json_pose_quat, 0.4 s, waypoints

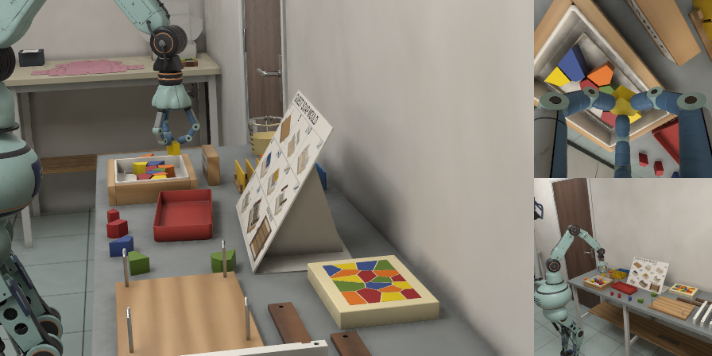R 426 -195 110, -2 1 -100, 25 -97 -1, 21, tips 0 -18 132, 16 9 132, -17 9 133. Base. Camera 185 -2310 586, 21 94 -26, 97 -23 -3
{"arm": {"position": [0.426, -0.195, 0.110], "rotation": [0.005, -0.992, -0.129, 0.007], "gripper": 0.021, "thumb": [0.000, -0.018, 0.132], "index": [0.016, 0.009, 0.132], "middle": [-0.017, 0.009, 0.133]}, "base": [0.000, 0.000, 0.000]}

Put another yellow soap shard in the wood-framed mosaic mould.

{"arm": {"position": [0.419, -0.220, 0.081], "rotation": [0.004, -1.000, -0.001, 0.007], "gripper": 0.006, "thumb": [0.000, -0.017, 0.132], "index": [0.010, 0.009, 0.129], "middle": [-0.011, 0.006, 0.129]}}
